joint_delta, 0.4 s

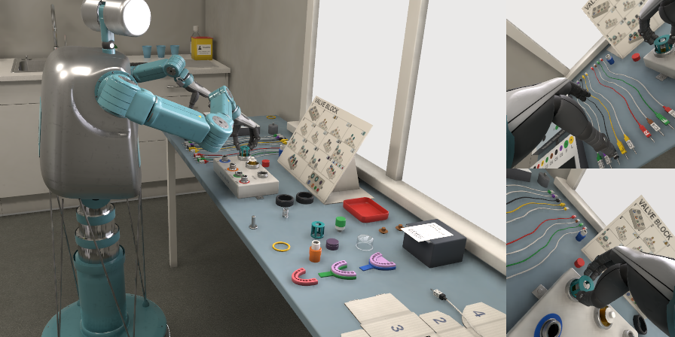R joints 71 1 -71 81 25 -87 65, 555 59 100, 0 -1 -100, 100 8 0, 33, tips 16 22 124, 24 69 125, 7 70 125. L joints 41 67 -29 129 51 -81 48, 464 311 165, 0 0 -100, -100 0 0, 96, tips 15 12 123, 21 -106 124, 4 -106 125. Torso joints 285. Base. Camera -110 -1646 716, 36 86 -36, 93 -37 3

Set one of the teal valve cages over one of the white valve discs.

R502501502502502498498503t500497500i500501500m500502500 B500500500
